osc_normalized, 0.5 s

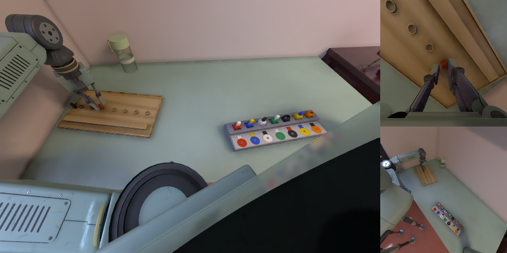R 712 141 46, 0 0 -100, -25 97 0, 18. Base. Head -27 57. Camera 218 -31 428, 48 -24 -84, -45 -89 0

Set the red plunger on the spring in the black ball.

[-0.002, -0.004, -0.004, 0.000, 0.000, 0.000, 1.00, 0.000, 0.000, 0.000, 0.000, 0.000]
